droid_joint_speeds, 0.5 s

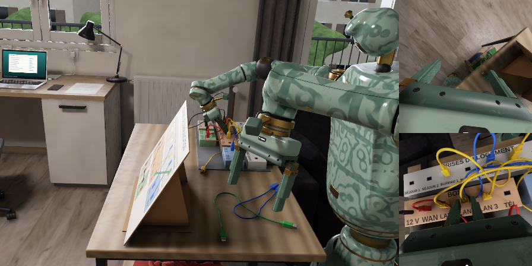R joints 107 51 -125 60 -113 128 -42, 444 -479 56, -60 1 -80, 1 100 1, 24. L joints 138 59 -116 109 -120 108 -134, 503 344 237, 20 15 -97, 57 -82 -1, 110. Torso joints 268. Base. Camera 662 932 582, -7 -93 -36, -100 5 6

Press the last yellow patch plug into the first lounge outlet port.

[0.15, -0.08, -0.11, -0.11, -0.03, 0.18, -0.18, 0.78, 0.00, 0.00, 0.00, 0.00, 0.00, 0.00, 0.00, 0.00, 0.000, 0.000, 0.000, 0.000]
